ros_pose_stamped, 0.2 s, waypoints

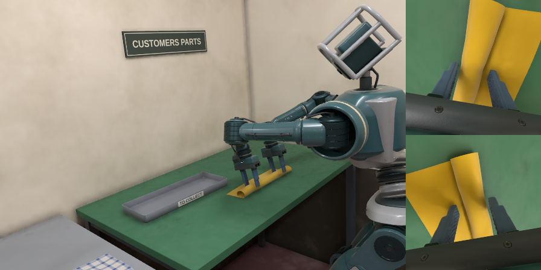R 458 -123 27, -25 0 -97, -97 3 25, 48. L 465 88 27, -25 3 -97, 97 -2 -26, 47. Base. Camera -352 1195 571, 68 -70 -22, -73 -68 -10
right_pose: {position: {x: 0.4585, y: -0.1233, z: 0.0269}, orientation: {x: 0.692, y: -0.711, z: -0.086, w: 0.091}}
right_gripper: {position: 0.0476}
left_pose: {position: {x: 0.4647, y: 0.0884, z: 0.0268}, orientation: {x: -0.708, y: -0.694, z: 0.080, w: 0.102}}
left_gripper: {position: 0.0470}
base: {forward: 0.0000, left: 0.0000, turn_left: 0.000}

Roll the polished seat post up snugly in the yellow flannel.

right_pose: {position: {x: 0.4549, y: -0.1223, z: 0.0293}, orientation: {x: 0.699, y: -0.714, z: 0.028, w: -0.021}}
right_gripper: {position: 0.0566}
left_pose: {position: {x: 0.4609, y: 0.0885, z: 0.0292}, orientation: {x: -0.712, y: -0.701, z: -0.031, w: -0.012}}
left_gripper: {position: 0.0570}
base: {forward: -0.0001, left: 0.0000, turn_left: 0.000}
